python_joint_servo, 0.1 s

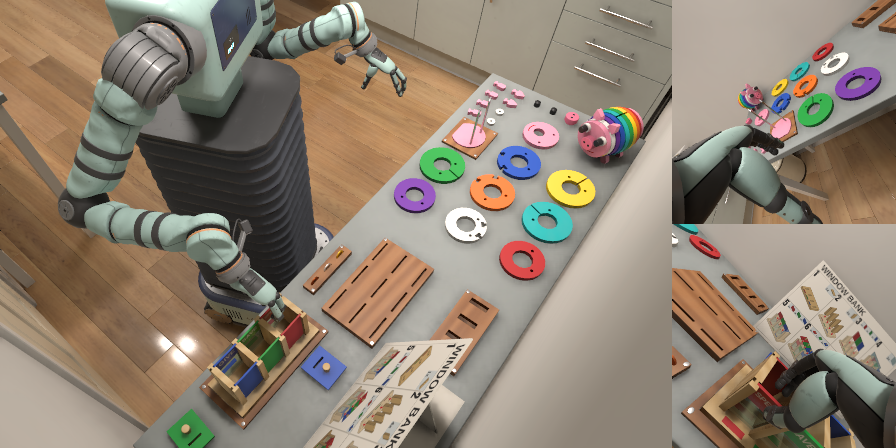R joints -30 30 18 129 45 -76 46, 266 -443 116, 4 1 -100, 92 -40 3, 23, tips 13 22 105, 18 57 105, 3 57 105. L joints -8 6 -8 135 33 -106 41, 341 216 139, 0 0 -100, -100 0 0, 81, tips 13 10 103, 18 -89 104, 3 -90 105. Torso joints 341. Base. Camera 535 -814 1023, -18 54 -82, 96 28 -3
right.servo_j([-0.523, 0.525, 0.317, 2.257, 0.792, -1.334, 0.796])
right.gripper.move(0.023)
right.move_thumb(0.013, 0.022, 0.105)
right.move_index(0.018, 0.057, 0.105)
right.move_middle(0.003, 0.057, 0.105)
left.servo_j([-0.143, 0.099, -0.132, 2.352, 0.583, -1.845, 0.715])
left.gripper.move(0.081)
left.move_thumb(0.013, 0.010, 0.103)
left.move_index(0.018, -0.089, 0.104)
left.move_middle(0.003, -0.090, 0.105)
torso.move(0.341)
base.move(0.000, 0.000, 0.000)

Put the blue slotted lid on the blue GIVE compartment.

right.servo_j([-0.487, 0.566, 0.352, 2.284, 0.869, -1.437, 0.870])
right.gripper.move(0.032)
right.move_thumb(0.013, 0.017, 0.105)
right.move_index(0.018, 0.062, 0.105)
right.move_middle(0.004, 0.062, 0.105)
left.servo_j([-0.142, 0.099, -0.132, 2.351, 0.583, -1.845, 0.715])
